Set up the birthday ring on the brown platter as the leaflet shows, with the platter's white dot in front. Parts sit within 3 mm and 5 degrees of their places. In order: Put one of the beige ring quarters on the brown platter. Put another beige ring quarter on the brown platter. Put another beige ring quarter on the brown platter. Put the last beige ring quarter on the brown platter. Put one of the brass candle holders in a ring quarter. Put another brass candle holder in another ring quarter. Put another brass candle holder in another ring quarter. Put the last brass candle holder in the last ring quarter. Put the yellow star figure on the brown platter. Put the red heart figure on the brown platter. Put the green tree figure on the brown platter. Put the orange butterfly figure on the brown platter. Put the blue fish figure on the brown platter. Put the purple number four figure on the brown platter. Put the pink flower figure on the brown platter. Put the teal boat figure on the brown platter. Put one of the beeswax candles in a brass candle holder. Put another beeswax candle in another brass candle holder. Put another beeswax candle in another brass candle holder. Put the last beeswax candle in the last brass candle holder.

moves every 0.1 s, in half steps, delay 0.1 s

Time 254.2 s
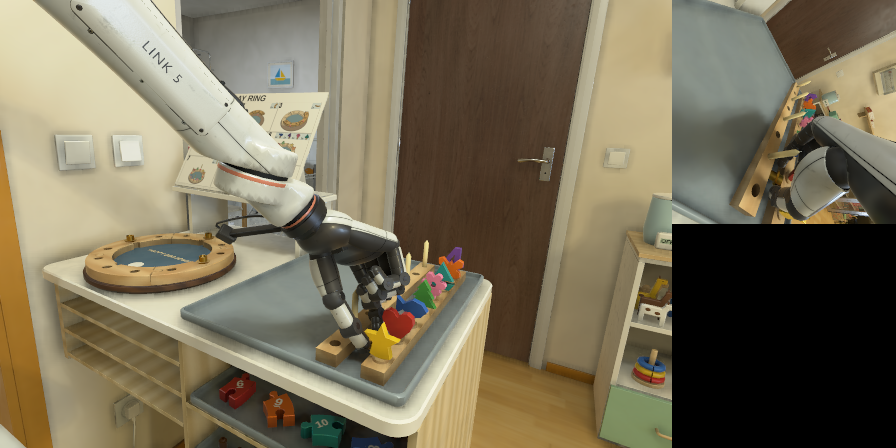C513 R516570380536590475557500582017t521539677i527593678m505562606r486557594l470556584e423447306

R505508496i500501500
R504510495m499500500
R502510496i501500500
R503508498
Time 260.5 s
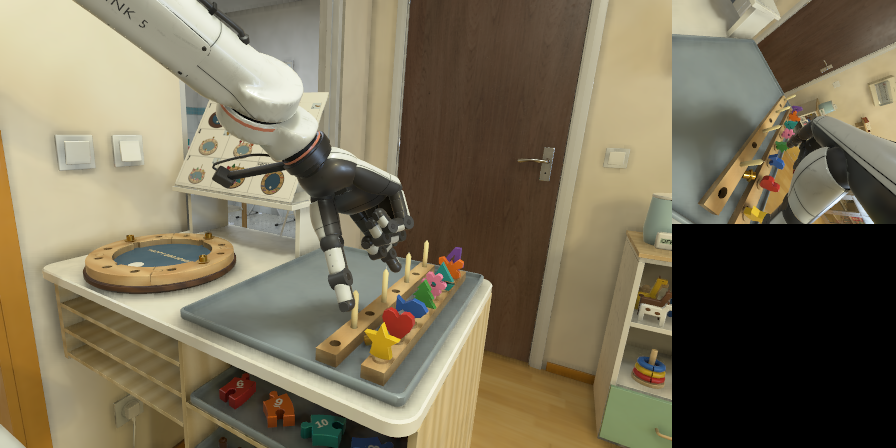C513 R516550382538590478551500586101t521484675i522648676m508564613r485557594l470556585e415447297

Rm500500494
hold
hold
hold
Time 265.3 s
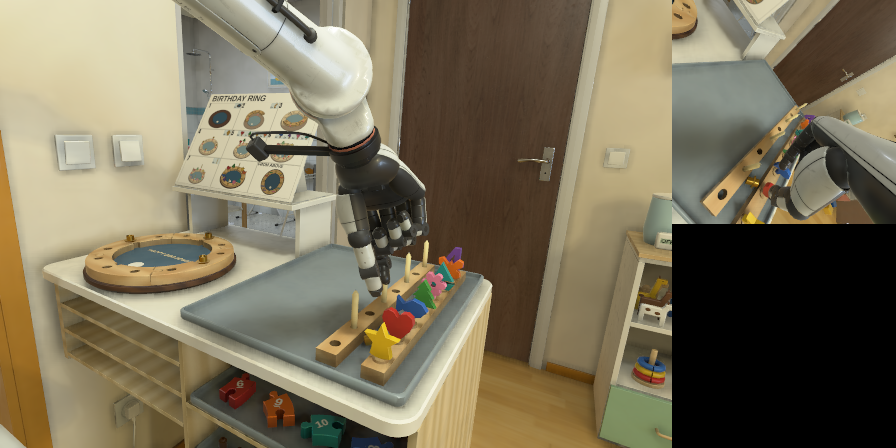C513 R518551384520597485537507593016t521540677i522592678m509562605r485557594l469556585e423447304

R503516498
R502516499
R500518497
R500516497
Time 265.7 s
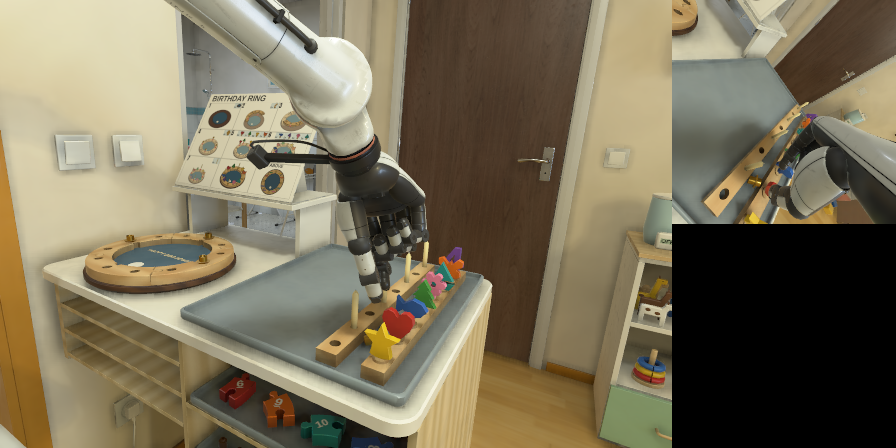C513 R518554384520597485537507593015t521540677i522592678m509562605r486557594l470556585e424447304

R503514498
R503512498
hold
R502504496500500500500
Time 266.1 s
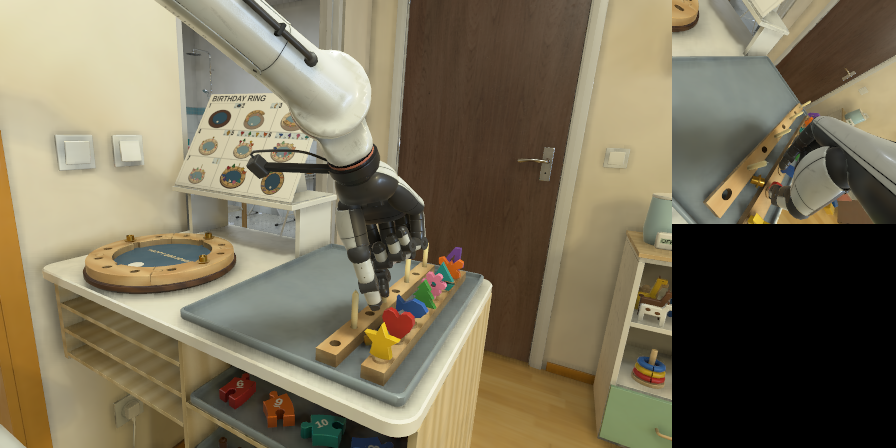C513 R518556384520597485537507593015t521540677i522592678m509562605r486557594l470556585e425447305

R502504496
hold
hold
hold
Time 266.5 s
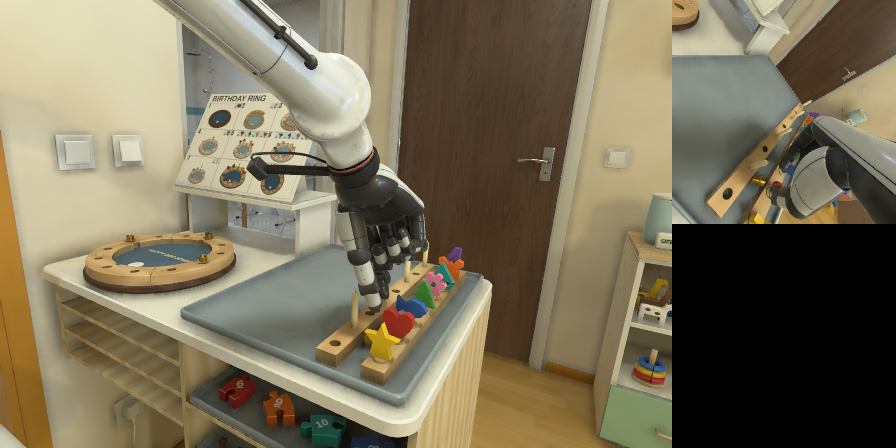C513 R518557384520597485537507593015t521540677i522592678m509562605r486557594l470556585e425447305

R500520497
R500540497
R500550497
R502550499
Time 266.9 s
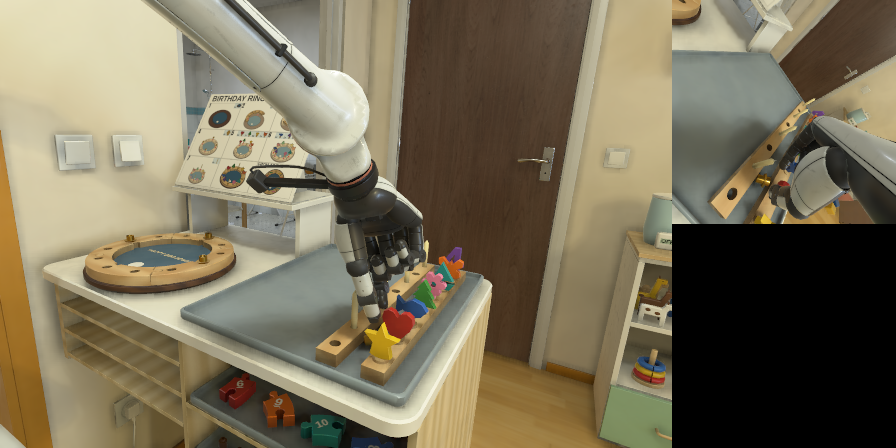C513 R518563384520597485537507593015t521540677i522592678m509562605r486557594l470556585e427447307

R500546497
R501536494
R504518495
hold
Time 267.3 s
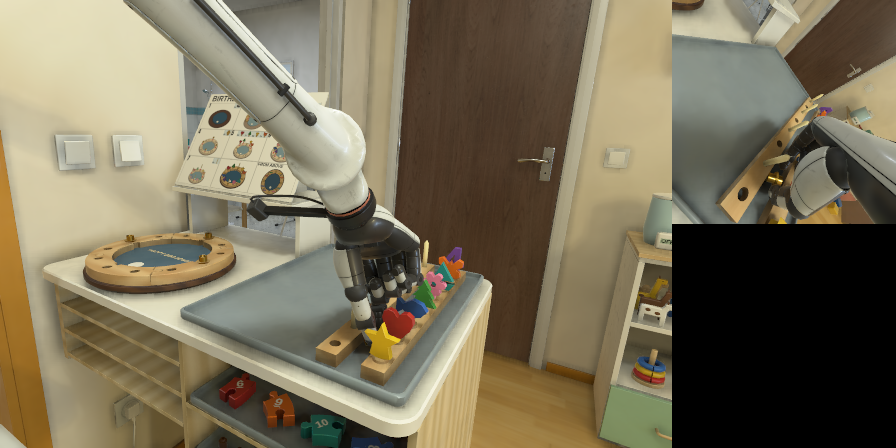C513 R518570384520597485537507593015t521540677i522592678m509562605r486557594l470556585e430448309

R502504496
hold
hold
R501506494
R501510494
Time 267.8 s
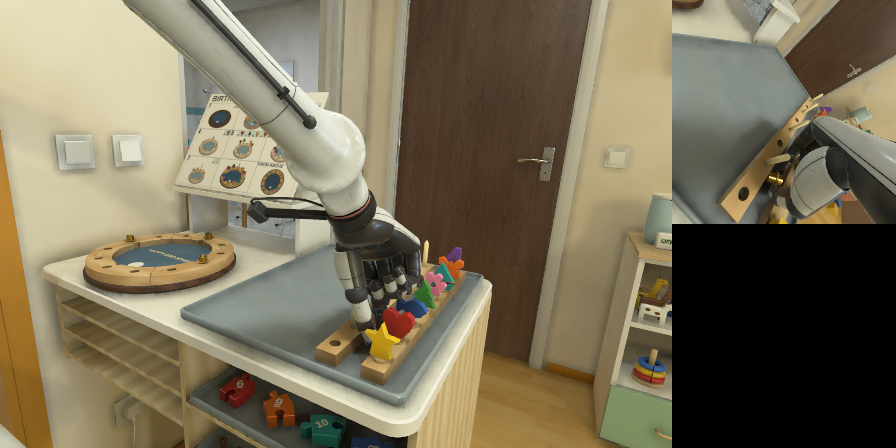C513 R518570384520597485537507593015t521540677i522592678m509562605r486557594l470556585e430448309

R503512493
R503512493
hold
hold
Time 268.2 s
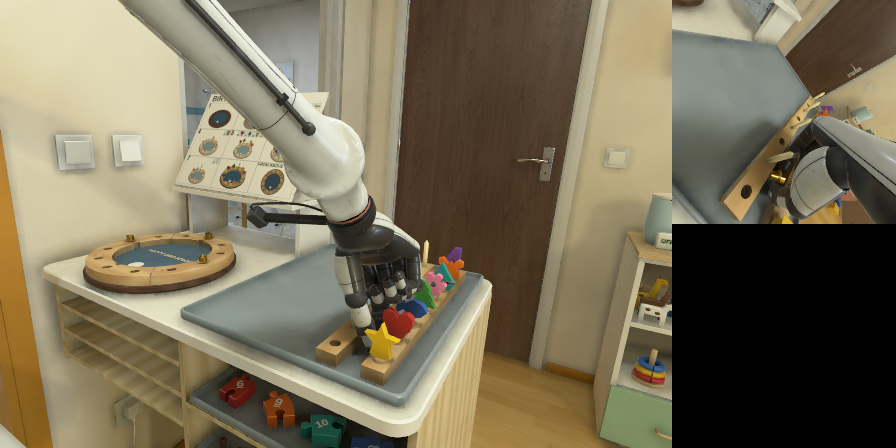C513 R518572383520597485537507593015t521540677i522592678m509562605r486557594l470556585e431448310

hold
Rt500506500i500496500
R502504496
Rt500506500i500495500
Rt500505500i500495500
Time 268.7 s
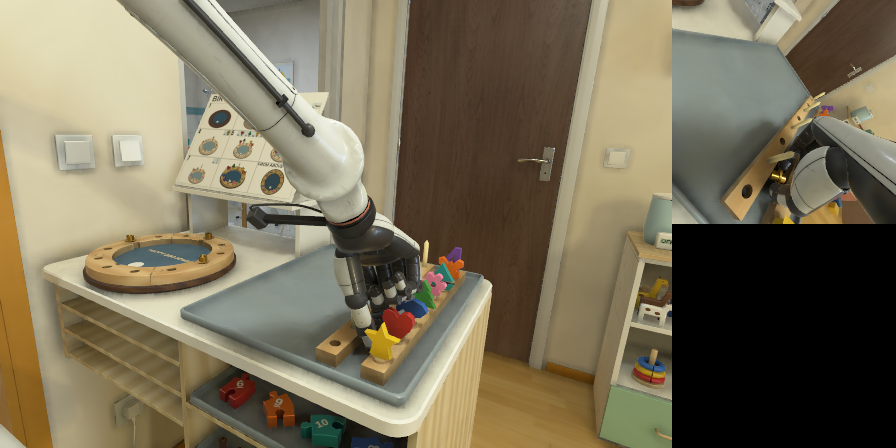C513 R518572383520597485537507593009t522545677i522589678m509562605r486557594l470556585e431448310

Rt500502499i500497499
Rt500505498i500495498m500500496r500501496l501500497
Rt500503498i500496498m500499495r500500496l501500496
Rt500506499i500495499m500500495r500500496
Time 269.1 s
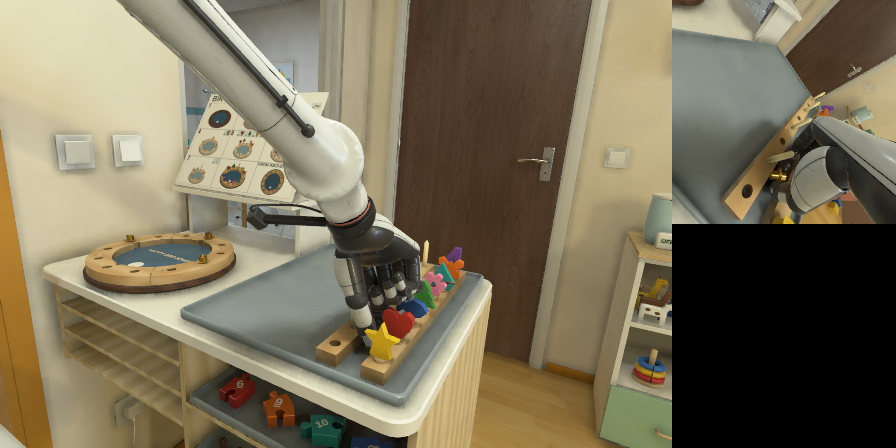C513 R518572383520597485537507593007t521546677i522587678m509562605r486557593l470556584e431448310

Rm500500495r500500496l501501496
Rm500500496r500501496
Rm500500496l500501497
Rr500501497l500501498
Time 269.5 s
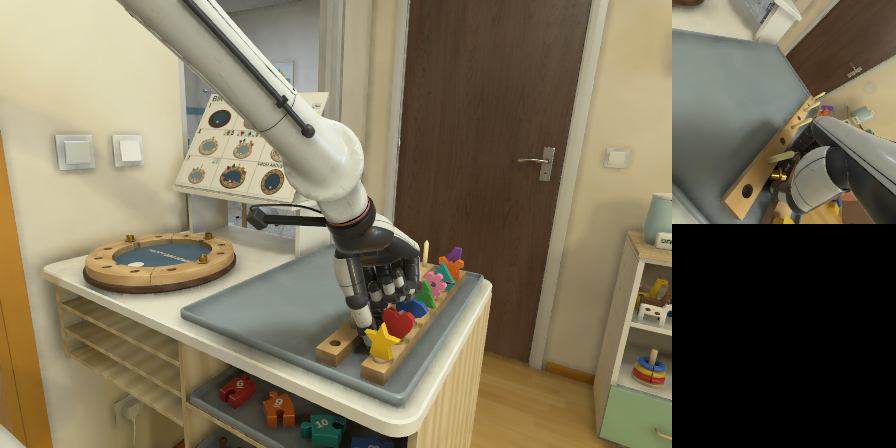C513 R518572383520597485537507593006t521547677i522587678m509562598r486558587l470557579e431448310

hold
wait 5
R502506496
hold
hold
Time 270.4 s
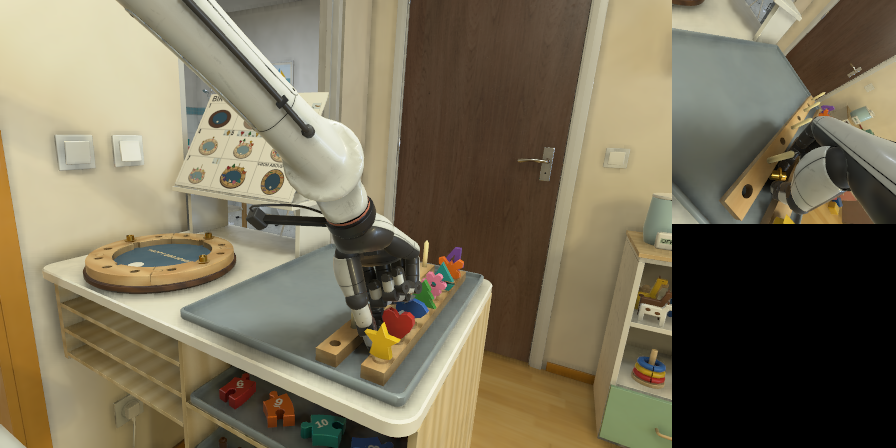C513 R518573383520597485537507593006t521547677i522587678m509562596r486558585l469558577e431448310

R502498499t501506498i501494498m500500498r500501499l501500499
R503488500m500501497r500502498
R502478503l500501498
R501472504m500500498r499501498
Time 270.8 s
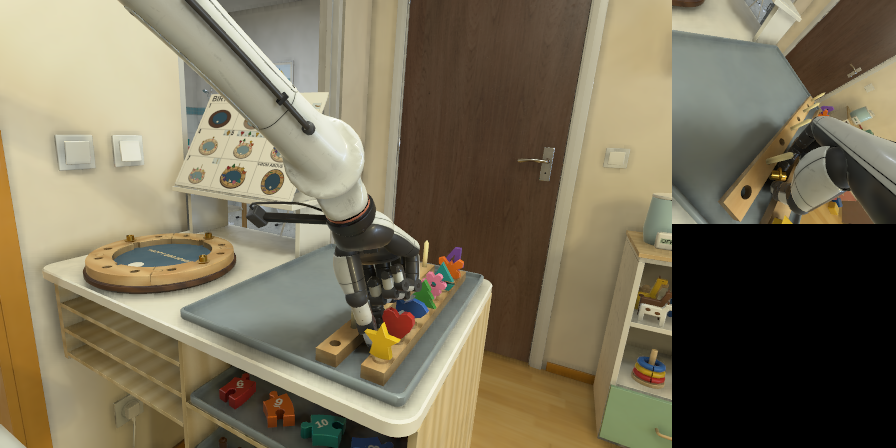C513 R518571384520597485537507593006t521547676i522587678m509563594r486559584l470558576e431448309

R497468507
R497462507
R500462503
R500468497
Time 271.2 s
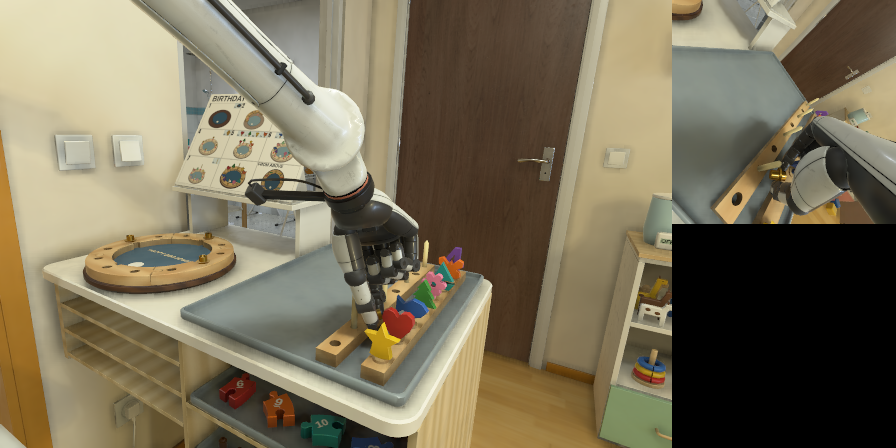C513 R517563386520597485537507593006t521547676i522587678m509563593r485560582l469559575e427447307

R500482497
hold
hold
hold
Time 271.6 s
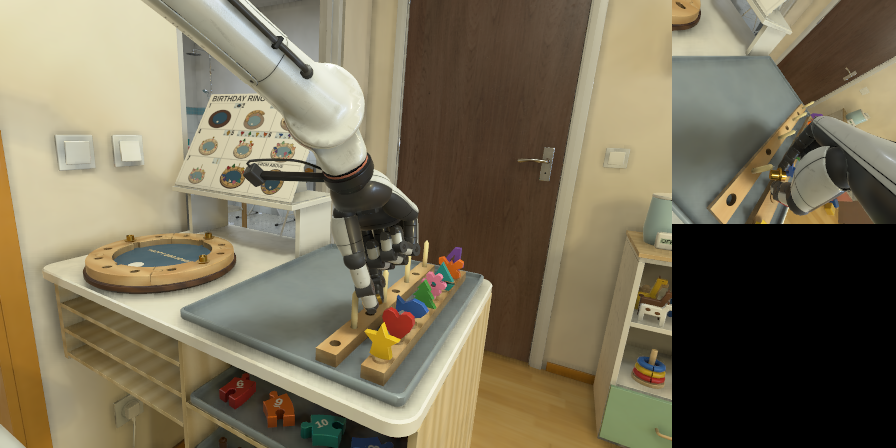C513 R517559386520597485537507593006t521547676i522587678m509563593r485560582l469559575e425447306

R507478503500502500500
R508452511500506500500
R500438527500514500500
R489444540500518500500t501507498i501493498m500501499r500501499l501500499
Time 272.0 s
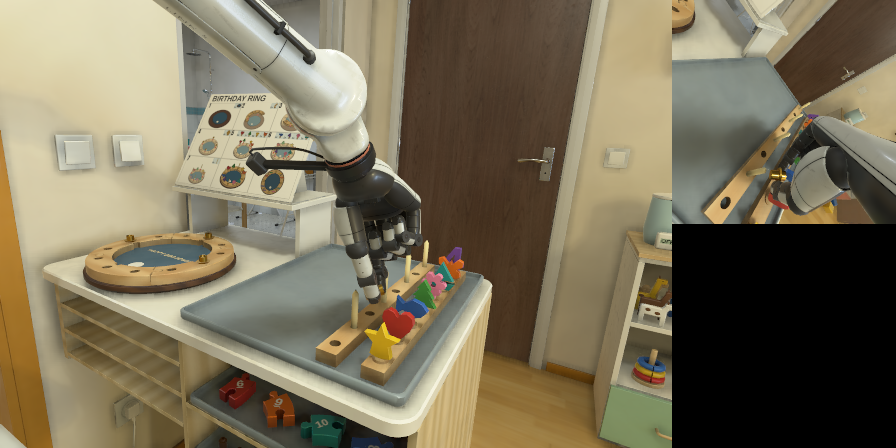C513 R518553388520597485539507592006t521547676i522587678m509563593r485560582l469559575e424447305

R471472553500520500500t501508498i501492498m500501498r500501498l501500498
R457506556500522500500t501510498i501491498m500501497
R458526548500518500500i501490498r500501498l500501499
R464530536500512500500l500501499
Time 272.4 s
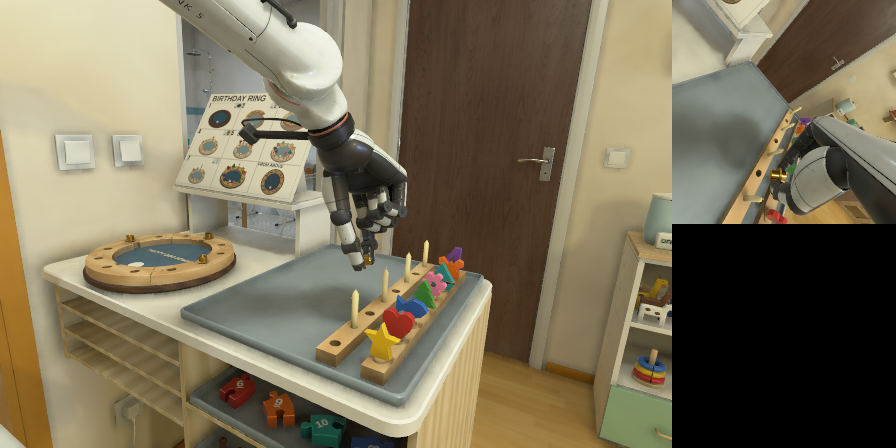C513 R512547398517597481552507585007t521547676i522587678m509564591r486560581l469559573e424447306

R460538534501512502500i502490497
R450544541501514502500
R440546551502516499500
R438544554502514499500
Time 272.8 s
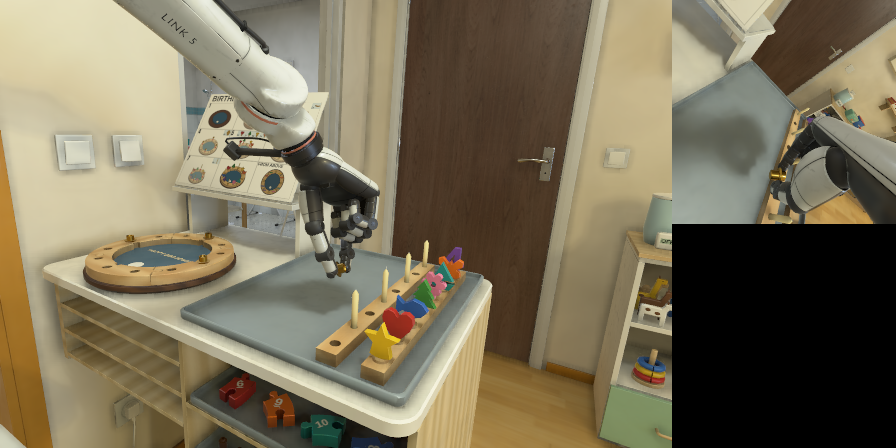C513 R502555407515597479561508579006t521547677i522586678m509564590r486561580l469560572e426447311

R445534550501510502500
R456522539501506502500
R455518540503504500500
R448520545501506502500
